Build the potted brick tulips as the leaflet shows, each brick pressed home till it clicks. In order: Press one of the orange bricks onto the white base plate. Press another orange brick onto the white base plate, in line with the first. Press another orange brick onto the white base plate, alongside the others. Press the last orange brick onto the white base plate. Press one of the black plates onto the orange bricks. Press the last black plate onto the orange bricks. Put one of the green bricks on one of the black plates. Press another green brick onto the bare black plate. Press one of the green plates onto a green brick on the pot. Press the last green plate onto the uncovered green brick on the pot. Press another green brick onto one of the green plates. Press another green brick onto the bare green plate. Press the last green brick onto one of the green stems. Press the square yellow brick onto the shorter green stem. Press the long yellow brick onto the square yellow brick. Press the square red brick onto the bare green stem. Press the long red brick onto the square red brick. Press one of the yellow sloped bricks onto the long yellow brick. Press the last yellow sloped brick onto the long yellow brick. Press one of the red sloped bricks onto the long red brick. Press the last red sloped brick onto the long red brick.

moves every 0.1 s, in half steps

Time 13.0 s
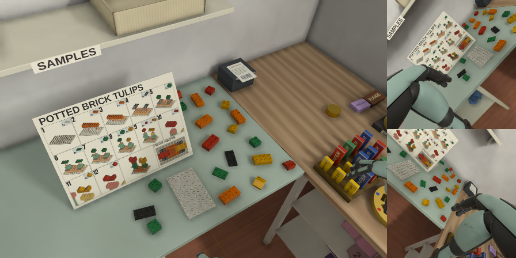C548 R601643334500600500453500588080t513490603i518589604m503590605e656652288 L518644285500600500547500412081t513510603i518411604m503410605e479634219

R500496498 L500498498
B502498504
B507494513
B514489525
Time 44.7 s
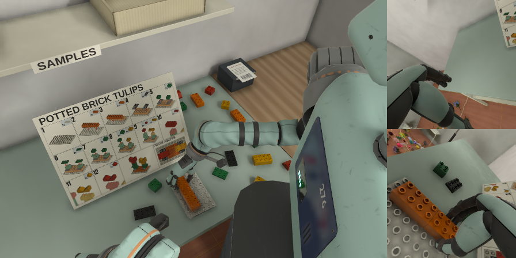C548 R499713378501600498412500452031t512517604i520561605m505561604e590658391 L466644288500600500599500485081t513510603i518411604m503410605e496634218

Rt501497500i500502500m500504500 E502500
Ri500501500m500500501 E519500
Rt501500500 E548500
E580500
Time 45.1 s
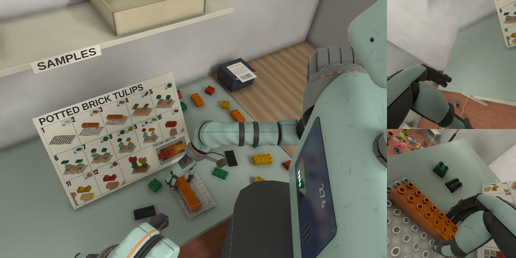C548 R499713378501600498412500452039t513513604i520564605m505565605e590658391 L466644288500600500599500485081t513510603i518411604m503410605e496634218

Rt500501500 E602500
E607500
E592500
E561500
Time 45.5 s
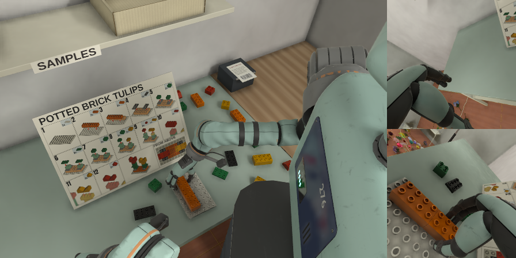C548 R499713378501600498412500452038t513514604i520565605m505564605e590658391 L466644288500600500599500485081t513510603i518411604m503410605e496634218

hold
hold
hold
Rm500501500
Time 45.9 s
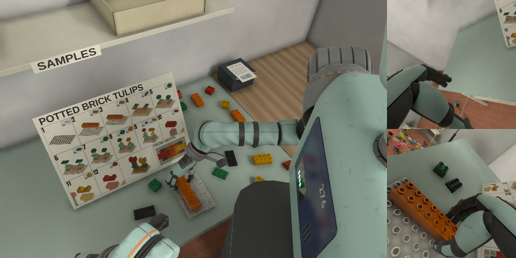C548 R499713378501600498412500452038t513514604i520565605m505564605e590658391 L466644288500600500599500485081t513510603i518411604m503410605e496634218

hold
hold
R502474499
R504452505
R520454528503500496500
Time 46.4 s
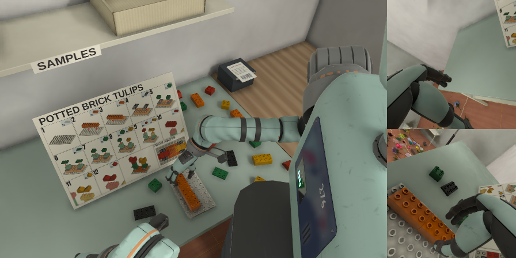C548 R500707380501600498412500452038t513514604i520565605m505565605e591657392 L466644288500600500599500485081t513510603i518411604m503410605e496634218

R538464555504500494500m500499500e527474538
R548476572505498493500e533468542
R552484581505498491500e534462543
R555490582505500491500
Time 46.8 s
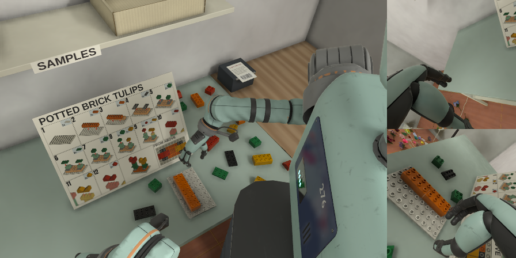C548 R511702397507600501413507452038t513514604i520565605m505564605e597650402 L466644288500600500599500485081t513510603i518411604m503410605e496634218

R555494582506500490500
R555494582506500490500
R553494583506498490500e525464528
R553498583506498490500
